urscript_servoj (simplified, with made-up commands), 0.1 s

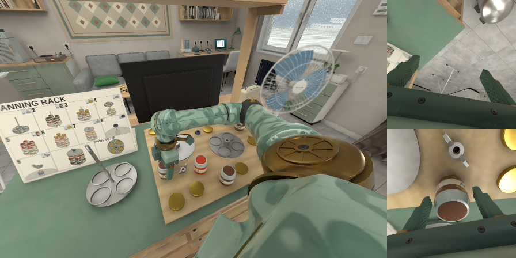R joints 71 61 -67 124 109 -102 21, 433 -234 48, 6 16 -99, -94 34 0, 74. L joints 91 64 -36 127 154 -153 120, 443 315 309, 43 -1 -90, -1 100 -1, 110. Torso joints 243. Base. Head -52 39. Camera 161 -67 488, 48 -61 -63, -78 -62 0
right: servoj([1.2370, 1.0644, -1.1697, 2.1685, 1.8952, -1.7771, 0.3731])
right: rq_move(83)
left: servoj([1.5828, 1.1150, -0.6315, 2.2104, 2.6835, -2.6713, 2.0989])
left: rq_move(0)
set_torso([0.243])
set_base([0.000, 0.000, 0.0000])
set_head([-0.9017, 0.6815])

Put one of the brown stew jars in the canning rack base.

right: servoj([1.2342, 1.0668, -1.1695, 2.1688, 1.8914, -1.7740, 0.3698])
left: servoj([1.5823, 1.1145, -0.6316, 2.2102, 2.6825, -2.6713, 2.0990])
set_base([0.000, 0.000, 0.0001])
